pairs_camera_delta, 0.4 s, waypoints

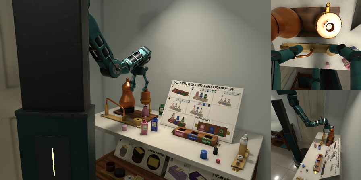R 9 -12 1270, -8 96 25, 38 26 -89, 68, tips 0 -42 153, 37 21 152, -37 21 153. Base. Camera 1251, 2 -98 -20

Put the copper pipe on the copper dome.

position x=-133 y=+57 z=+14 rotation rx=+6.6 ry=-1.7 rz=+9.3 grip=+1 thumb thumb_x=+0 thumb_y=-1 thumb_z=+0 index index_x=+0 index_y=+0 index_z=+0 middle middle_x=+0 middle_y=+0 middle_z=+0 | base forward=+0 left=+0 turn_left=+0.0
